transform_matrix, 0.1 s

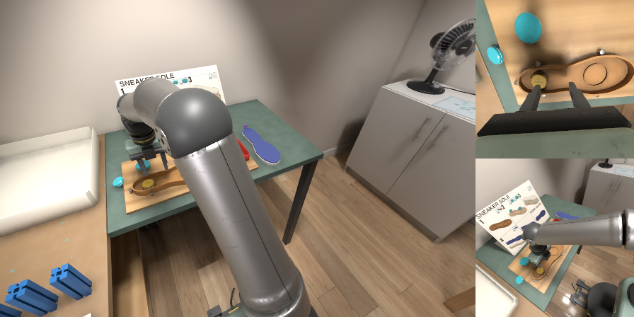R 581 139 83, 0 0 -100, 0 -100 0, 55. Camera 8 113 572, 67 -33 -66, -44 -90 0
matrix: 1.000 -0.004 -0.001 0.581 -0.004 -1.000 -0.003 0.139 -0.001 0.003 -1.000 0.083; gripper: 0.055

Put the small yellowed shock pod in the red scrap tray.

matrix: 1.000 -0.003 0.000 0.580 -0.003 -1.000 0.000 0.173 0.000 0.000 -1.000 0.072
